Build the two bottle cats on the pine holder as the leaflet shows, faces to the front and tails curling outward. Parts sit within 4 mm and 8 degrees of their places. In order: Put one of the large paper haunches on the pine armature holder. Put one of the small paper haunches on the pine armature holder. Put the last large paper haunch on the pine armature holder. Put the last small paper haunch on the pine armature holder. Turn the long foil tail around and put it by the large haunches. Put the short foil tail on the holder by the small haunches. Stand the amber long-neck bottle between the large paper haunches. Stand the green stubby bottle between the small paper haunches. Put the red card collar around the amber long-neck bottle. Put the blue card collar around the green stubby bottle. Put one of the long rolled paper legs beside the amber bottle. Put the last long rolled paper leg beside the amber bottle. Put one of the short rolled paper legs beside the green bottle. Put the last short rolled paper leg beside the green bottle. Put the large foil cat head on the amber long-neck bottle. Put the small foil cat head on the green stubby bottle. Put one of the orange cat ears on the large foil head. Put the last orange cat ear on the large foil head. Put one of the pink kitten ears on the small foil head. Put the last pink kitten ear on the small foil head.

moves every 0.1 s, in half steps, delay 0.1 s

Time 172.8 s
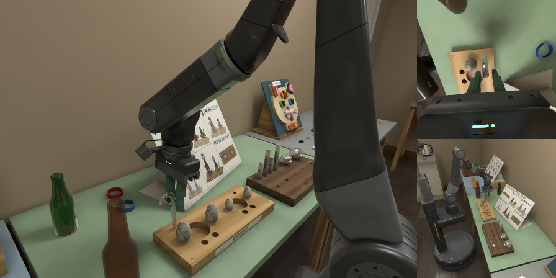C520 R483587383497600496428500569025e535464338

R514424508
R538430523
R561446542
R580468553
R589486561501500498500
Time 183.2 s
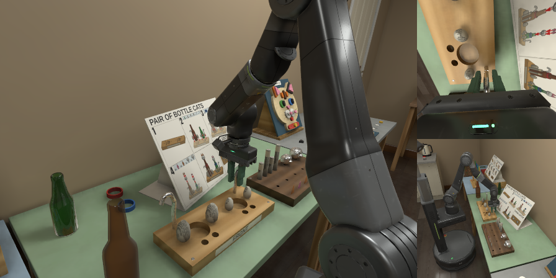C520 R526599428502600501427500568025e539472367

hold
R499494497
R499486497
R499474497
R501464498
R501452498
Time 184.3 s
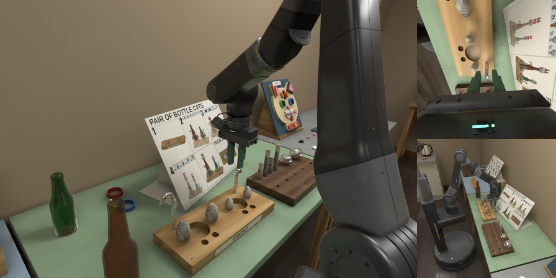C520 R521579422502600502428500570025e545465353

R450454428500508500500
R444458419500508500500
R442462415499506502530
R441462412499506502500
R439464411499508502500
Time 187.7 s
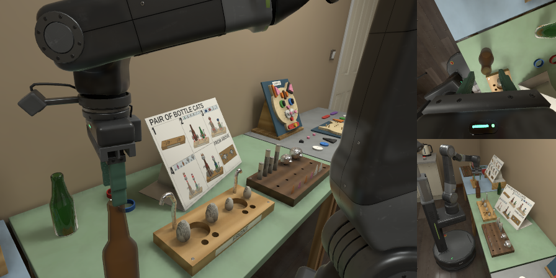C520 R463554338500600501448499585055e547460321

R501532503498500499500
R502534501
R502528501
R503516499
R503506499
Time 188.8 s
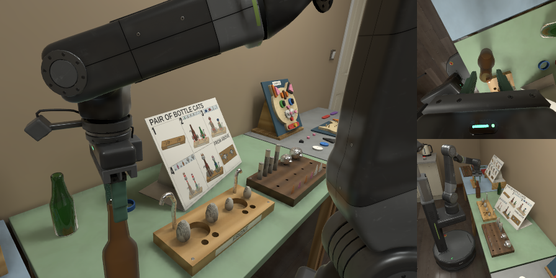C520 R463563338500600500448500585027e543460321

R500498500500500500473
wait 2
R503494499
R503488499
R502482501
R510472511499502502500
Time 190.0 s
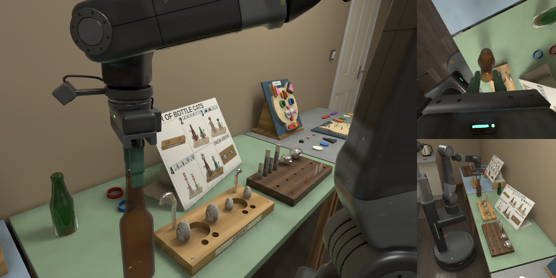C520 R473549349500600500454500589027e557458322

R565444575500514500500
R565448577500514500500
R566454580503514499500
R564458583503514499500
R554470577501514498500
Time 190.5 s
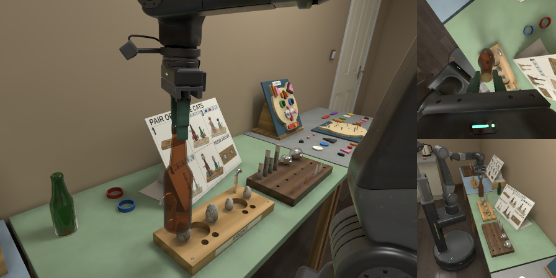C520 R490536370500600500466500594027e566458320

R541488567500510500500
R525506548500506500500
R511522521
R502526504
R500520500
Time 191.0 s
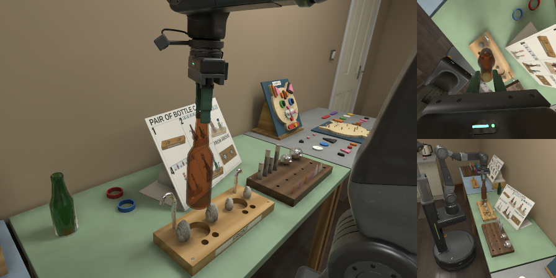C520 R498537382500600499472500596027e564458321

R500512500
hold
R501502498
hold
hold
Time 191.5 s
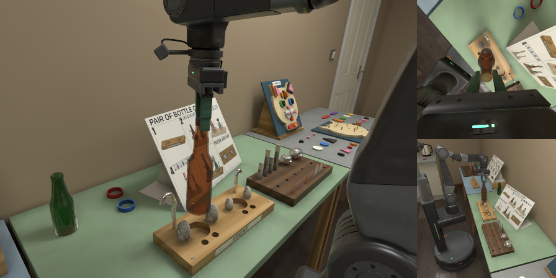C520 R498539382500600500472500596027e564458322

hold
hold
hold
R499498497
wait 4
R500498500
hold
hold
hold
R502506501
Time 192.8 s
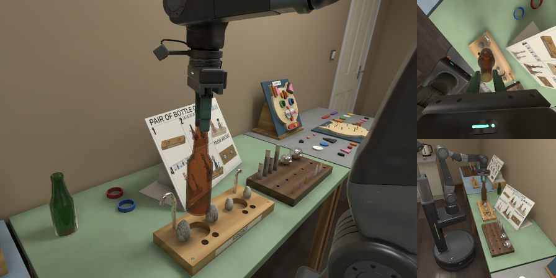C520 R498539382500600500472500596027e564458322

R503512502503500499500
R504518500
R501522498
R501530498
R500540500
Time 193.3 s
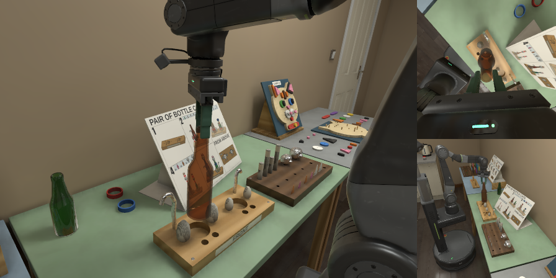C520 R498546382500600501472499596027e563458322

R500550500
R500554500
R501546498
R503536499
R501524498
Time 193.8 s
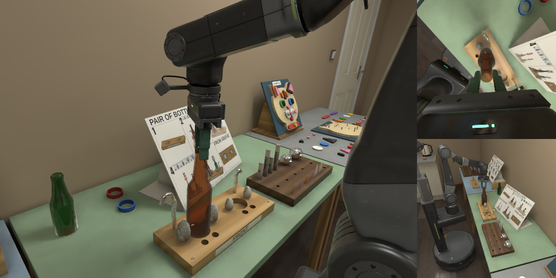C520 R498558382500600501472499596027e558458325

R501516498
hold
hold
hold
R500500500500500500520
hold
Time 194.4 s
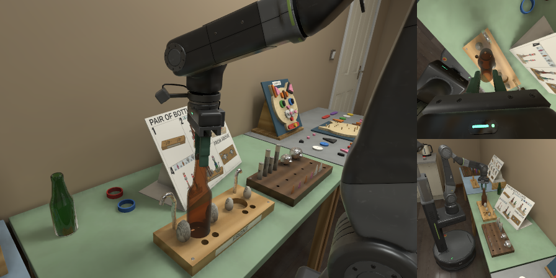C520 R498560382500600501472499596027e557458326

hold
hold
hold
hold
R501494498
R501488498
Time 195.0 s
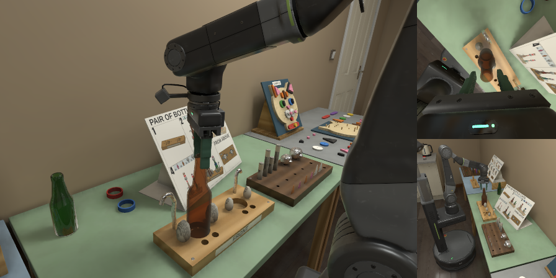C520 R498559382500600501472499596047e557458325

R500478500
R500468500
R486466501
R457470502
R424482505
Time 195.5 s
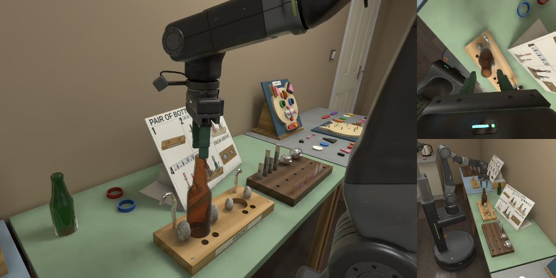C520 R492552383500600501472499596047e557458325

R401496505
R392508504
R389510505
R389512505499500502507
R389512505
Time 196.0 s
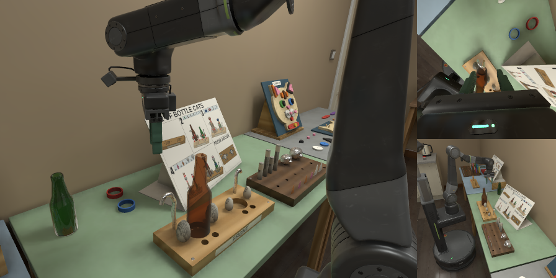C520 R466553384501600500472500596047e536463334

R389512505
R389510505
R391512506
R391512506
R391512506
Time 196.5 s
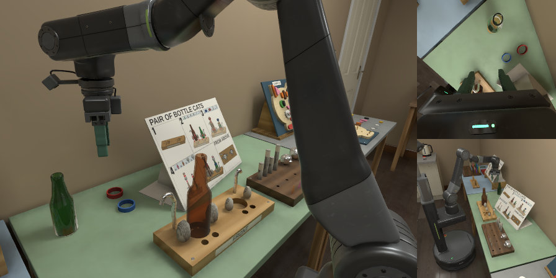C520 R433557385501600500472500596054e512473340

R392512504
R399520504
R415532505
R442542502
R476542502
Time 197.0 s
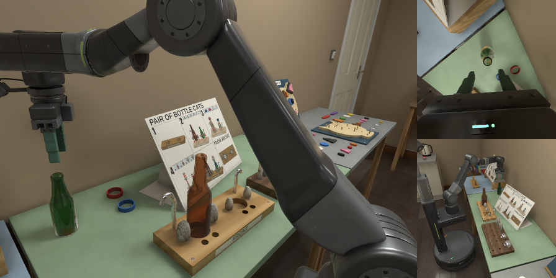C520 R411565386501600500472500596054e492489344

R497534501
R504522500
R503512499
hold
hold
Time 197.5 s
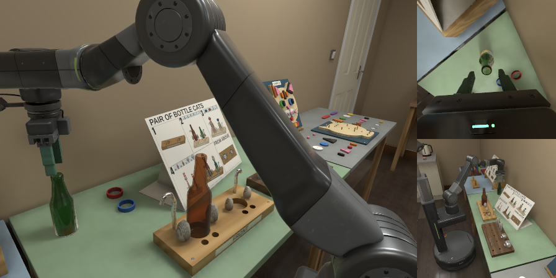C520 R411570386500600500472500596054e491490344

hold
hold
hold
R504496500
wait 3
R503510502
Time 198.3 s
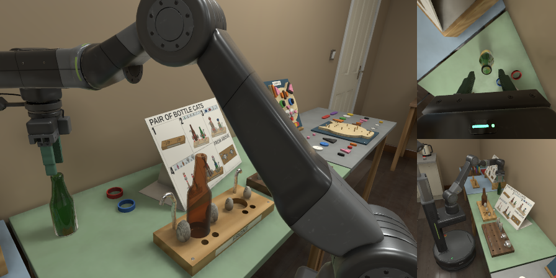C520 R411570386500600500472500596054e491490344

R503522502
R502532501
R501534498
R503526499
R503516499
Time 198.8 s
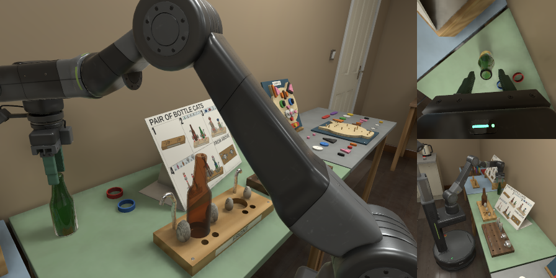C520 R411578386500600500472500596054e489492345

R502506501
hold
R503498499499500502460
R503498499499500502460
R503498499500500500460
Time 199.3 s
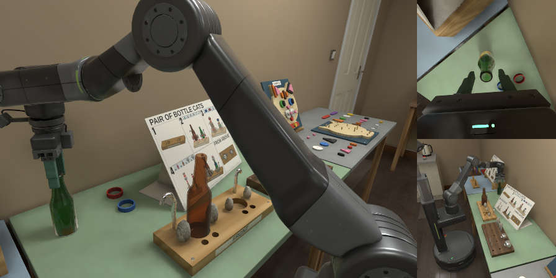C520 R411578386499600500472500596044e489492345

R502498501500500500460
R500498500500500500472
hold
R503498499
R503496499
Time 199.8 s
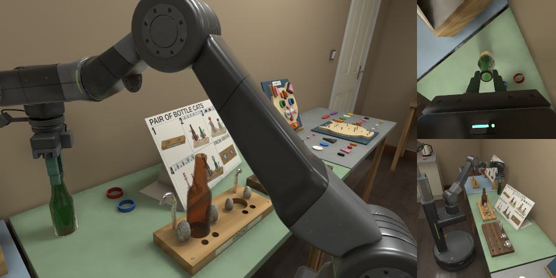C520 R411578387500600500472500596027e489492345

R503492499
R503484499
R507478500
R527472505
R555468510
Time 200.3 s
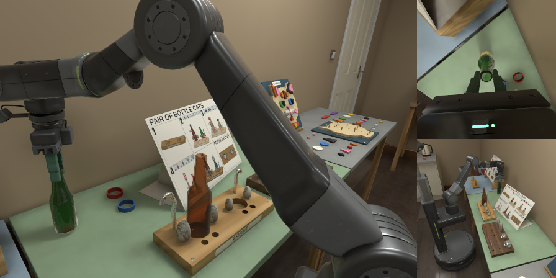C520 R413575387500600500472500596027e492490345

R584466516
R602470517
R610474520
R608474519
R608474519
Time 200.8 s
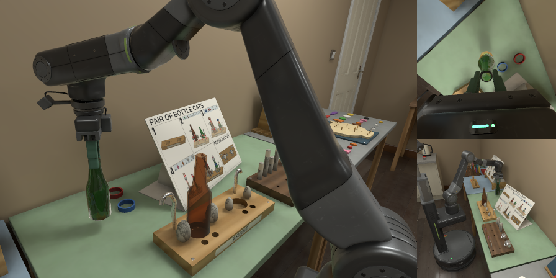C520 R441567392499600500472500596027e511475344

R608476519
R610476520
R610476520
R610476520
R607476521
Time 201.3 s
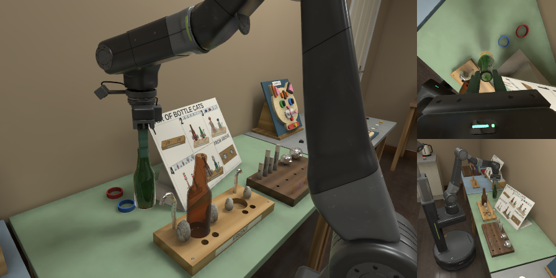C520 R467561398499600500472500596027e531465341

R608476523
R608476523
R607476525
R607476525
R607478528
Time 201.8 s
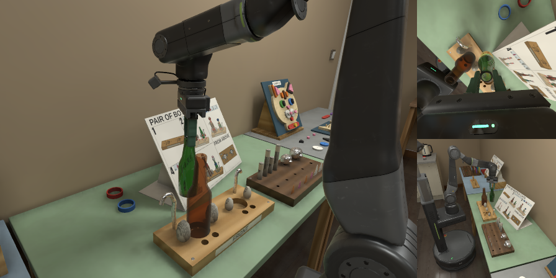C520 R496556404499600500472500596027e547461337

R607478528
R607480528
R603484527
R589494524
R568506518
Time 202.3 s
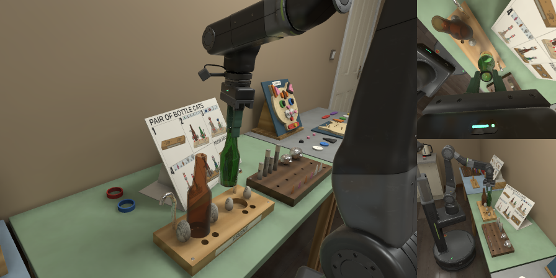C520 R523552412499600500472500596027e556459333

R536520510
R511528505
R500524500
R499514497
R499508497
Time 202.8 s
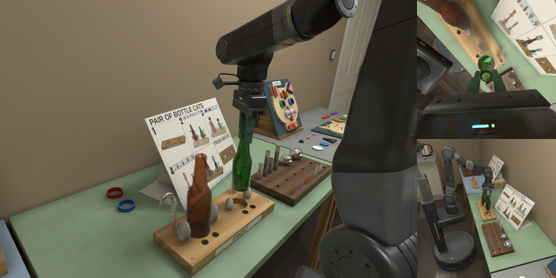C520 R527558413500600500472500596027e556459335

R500504500
hold
hold
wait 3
R498498496
hold
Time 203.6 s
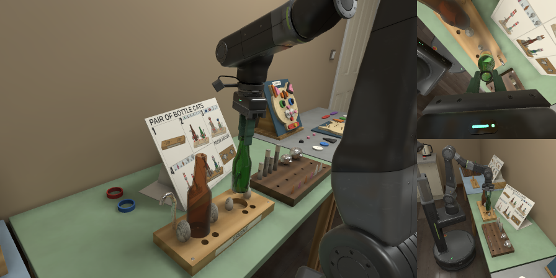C520 R527558413500600500472500596027e556459335

hold
hold
R500506500
R501514498
R501518498
R501518498
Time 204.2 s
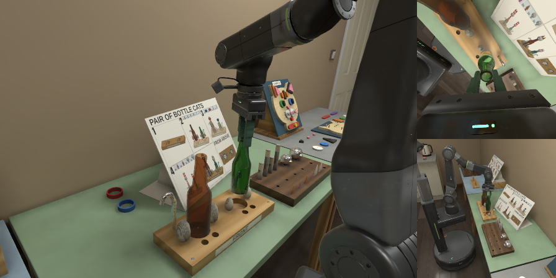C520 R527561413500600500472500596027e555460336

R501524498
R500532500
R500540500
R501544498
R501538498
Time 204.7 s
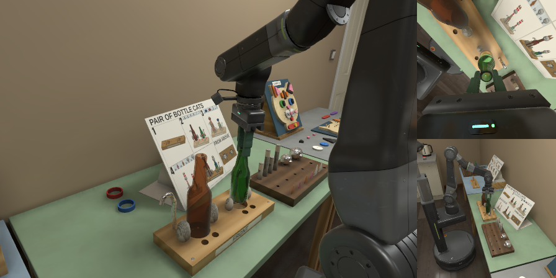C520 R527569413500600500472500596027e552461341

R501530498
R499520497
R499510497
R501504498
hold
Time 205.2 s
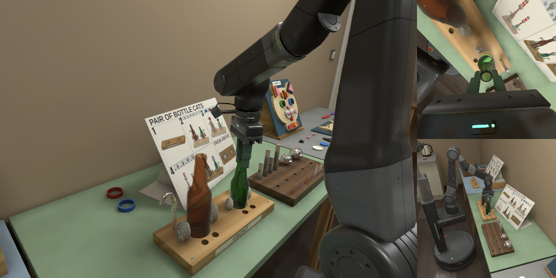C520 R527576413500600500472500596027e551461343

hold
hold
R501500498501500498520
hold
hold
hold
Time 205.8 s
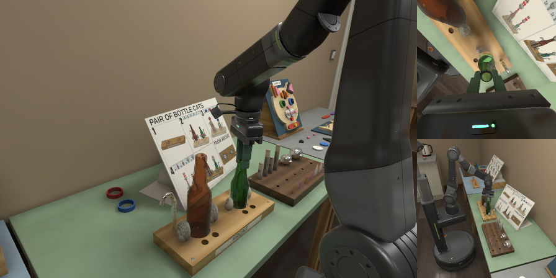C520 R527576413500600500472500596027e551461343

hold
hold
R498496499
R498488499
R499478497
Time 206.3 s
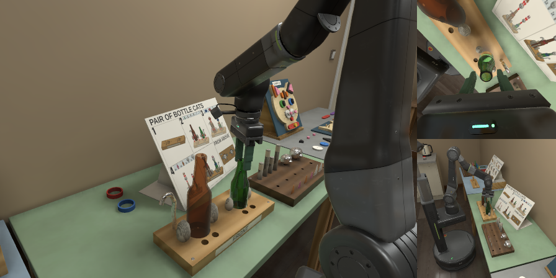C520 R527575413500600500472500596047e551461343

R501470498
R488470497502506501500
R466480491501514503500
R443492486498526503500
R425502485498540503500
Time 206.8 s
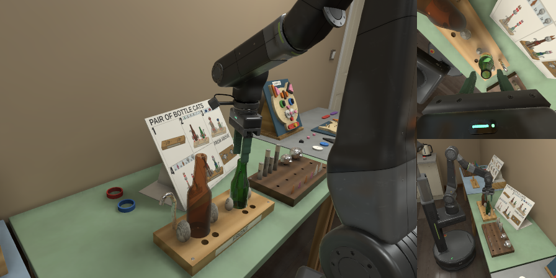C520 R521569412499600500482500598047e551461340

R413508485500548504500
R405512482500550507500
R401516482500550507526
R397518484500548507500
R393520487503548507500
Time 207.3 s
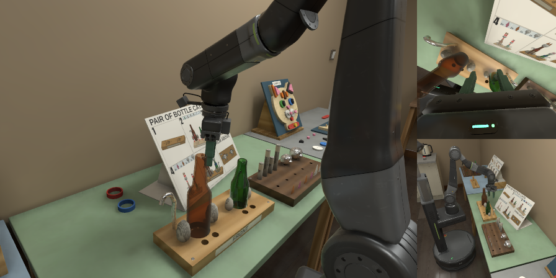C520 R498572408495600501523500597049e542463343

R392522488503550507500
R393524491503550507500
R393526496503550507500
R393528503503550507500
R395528511504548505500
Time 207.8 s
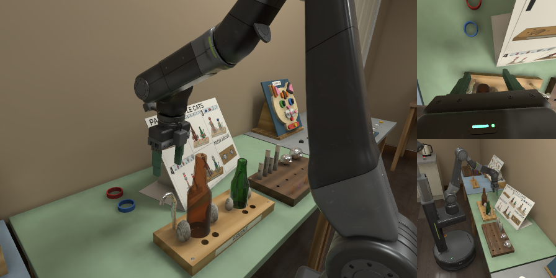C520 R466580406492599508567500574073e525469347

R398530522506548506500
R402534534506550506500
R411538546506550506500
R420538559505550503500
R430538565505548503500
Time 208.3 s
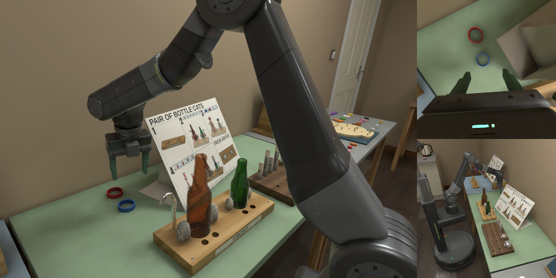C520 R443588414494599515591500541073e504483355

R439538566507548504500
R450538563508544502500
R460540555506534501500
R473542540503520502500
R489540519502508501500
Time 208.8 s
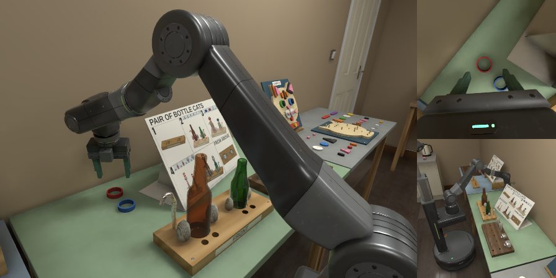C520 R428600430500598521600500503073e490500364

R500532504
R503522499
R503512499
hold
hold
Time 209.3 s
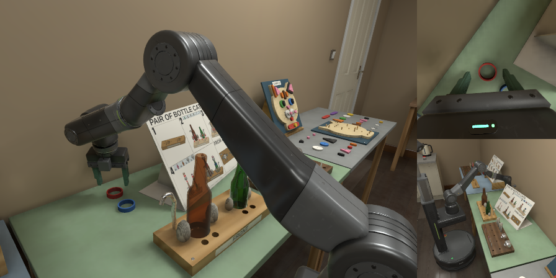C520 R427606431500598521600500503073e488503365

hold
hold
hold
R503498499
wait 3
R503508499
R505520499
R505532499
R503534499
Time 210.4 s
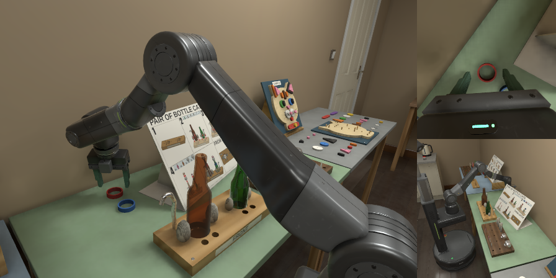C520 R428609431500598521600500503073e487505366

R501526498
R501516498
R501506498
hold
hold
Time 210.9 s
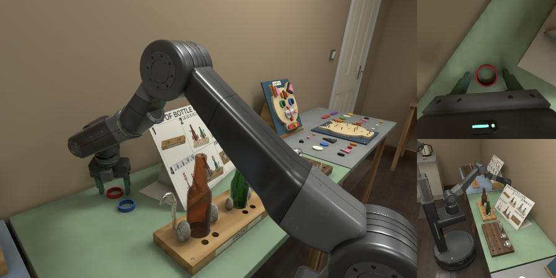C520 R428614431500598521600500503073e486507366

R501498498500500500473
hold
hold
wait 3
R503496499500500500496
R503494499
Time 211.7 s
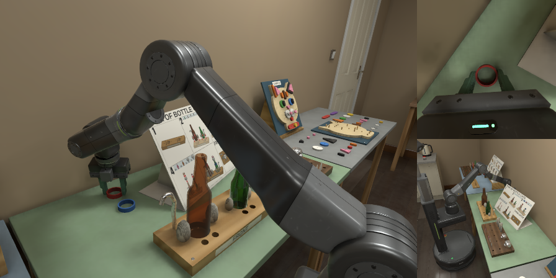C520 R428614431500598521600500503049e486507366

R502488501
R500482500
R511472490
R526458476
R544446466
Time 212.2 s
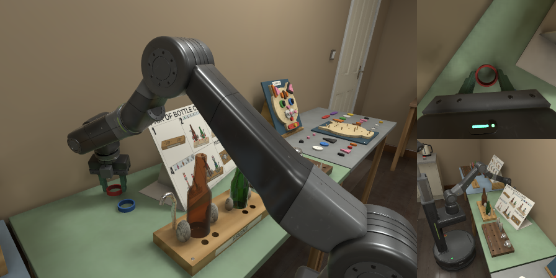C520 R430608429500598521600500503049e489501364

R557436460
R566432456
R571430452
R574430451
R574430451
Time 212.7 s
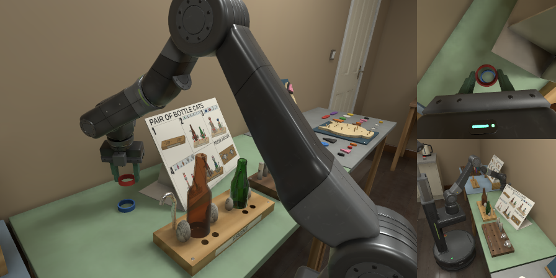C520 R446593418499598521600500503049e506482354

R574430451
R572430450
R572428450
R572428450
R571428449
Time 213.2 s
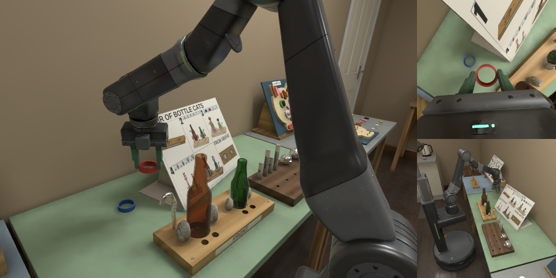C520 R467572405499598521600500503049e528467341

R571430449
R572430450
R573430449
R572432448
R572438448
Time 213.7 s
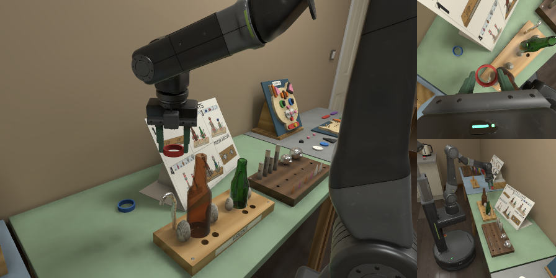C520 R484556393499598521600500503049e553459327

R563452454
R551470463
R532494478
R513516489
R502526497
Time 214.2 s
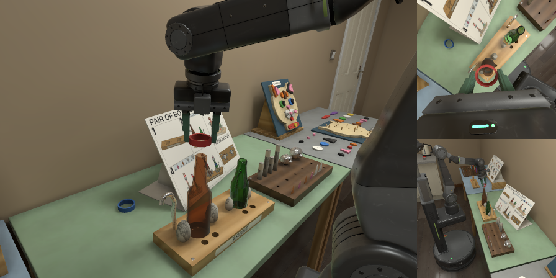C520 R498548383500598521600500503049e567458320

R499520502
R500512500
R500506500
R500504500
hold
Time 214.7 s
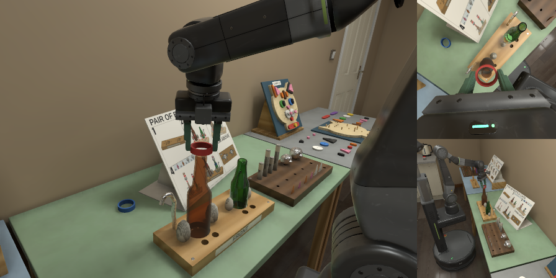C520 R498552383500598521600500503049e565458321

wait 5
R500500500
hold
hold
R500506500
R500512500
R500516500
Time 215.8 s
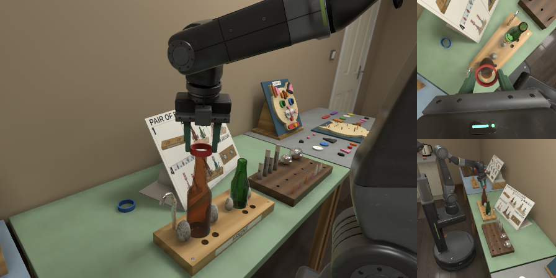C520 R498554383500598521600500503049e565458321

R501520498
R501528498
R500534500
R500542500
R500548500
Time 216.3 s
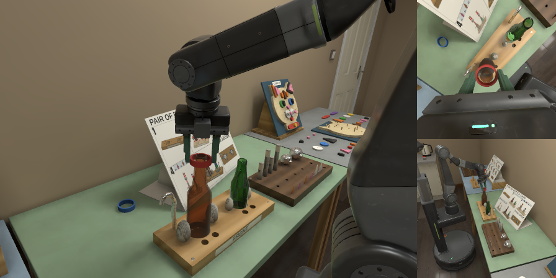C520 R498562383500598521600500503049e561458323

R500550500
R501548498499500502500
R501540498
R500530500
R500522500
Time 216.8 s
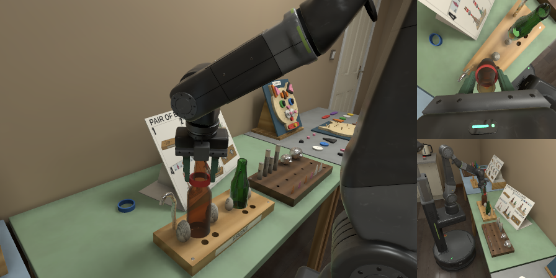C520 R498574383499598520600500503049e554459326

R500512500
R500504500
hold
hold
R501500498500500500517
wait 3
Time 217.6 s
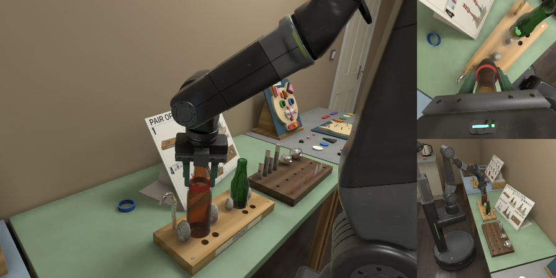C520 R497575383499598520600500503055e553459327

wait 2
R502498501
R502492501
R500486500
R500480500
R498480511
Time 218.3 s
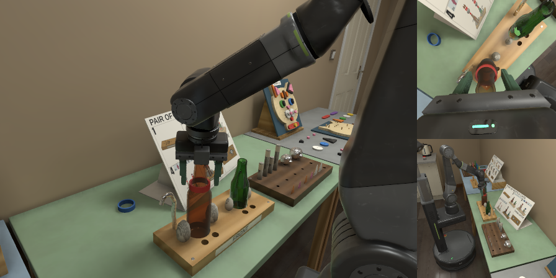C520 R498573383499598520600500503066e555459326

R497484528
R487494544
R473502552
R460512551
R448520548
